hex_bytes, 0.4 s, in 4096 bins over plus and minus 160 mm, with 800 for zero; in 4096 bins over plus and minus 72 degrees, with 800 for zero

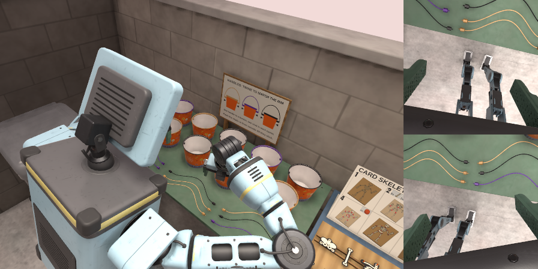R 110 709 604, 4 95 30, 95 6 -31, 110. L -155 729 862, 0 100 0, 76 0 -65, 110. Base. Camera 1081, 3 64 77, 100 -5 0

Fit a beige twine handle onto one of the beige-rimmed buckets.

62C9827E17A96E48A5000800800800800800800000800800800
